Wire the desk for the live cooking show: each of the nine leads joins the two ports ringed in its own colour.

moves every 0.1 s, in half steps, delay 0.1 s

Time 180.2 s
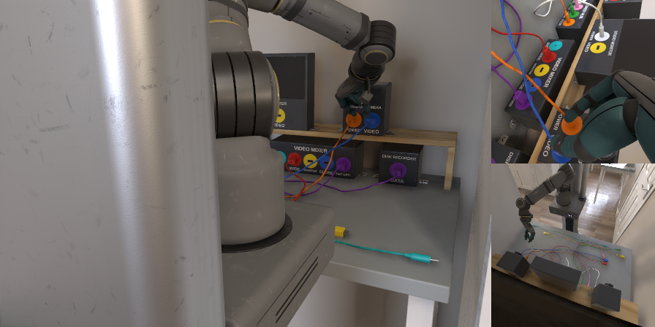C516 R562542483552576539438502579010t512524605i513555605m505537562e488473420

R461526441499548498500e418480460
R461526441499548498500e420486459
R461528441501548498500e425492458
R461528441499548498500e424498460
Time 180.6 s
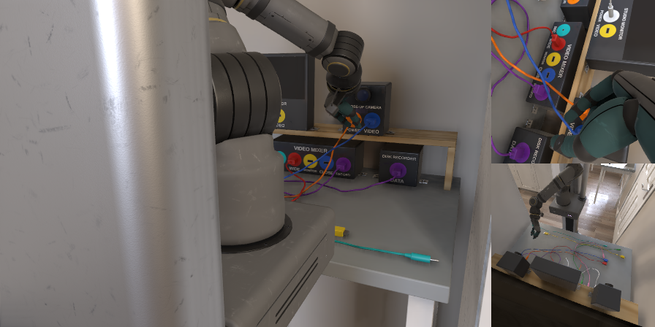C516 R555546472562575523462503592010t512524605i513555605m506537562e475471414

R461528441499550498500e424506460
R462528442499550498500e426512460
R462530442500548500500e428516461
R462530442500548500500
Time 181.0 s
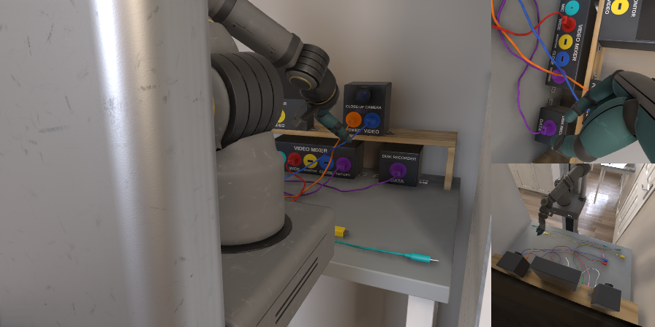C516 R549551462566575504490504599010t512524605i513555605m506537562e462472407

R462534444499548498500
R462542444499548498500
R461554441499548498500
R461566439501548498500
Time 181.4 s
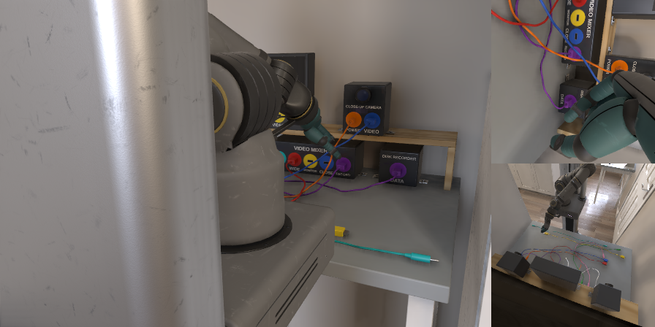C516 R542558452566574486517504598010t512524605i513555605m506537562e452477401

R463578440501548498500
R466586445499542498500
R471590454498536499500
R482582470498524499500
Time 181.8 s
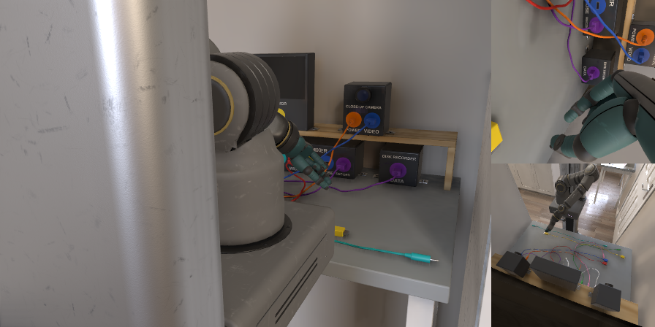C516 R536570443562573471539503592010t513524605i513555605m506537562e445485400

R492566483
R498544493
R501524498
R502510501501500502500
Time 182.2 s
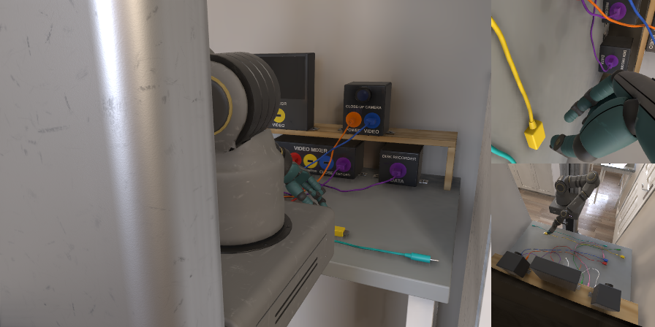C516 R534580439560573466547504588010t513524605i513555605m506537562e441495403

hold
hold
hold
R507518498
R512536495
